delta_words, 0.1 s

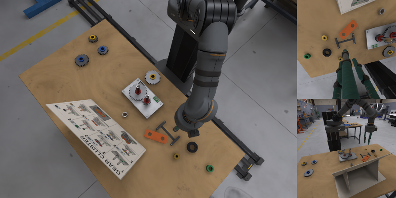R 169 777 144, 0 100 0, -94 0 33, 42. Base. Camera 953, 3 94 33, 100 -3 0

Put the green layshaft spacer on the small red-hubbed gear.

R right 0 tipaway 0 B500561500
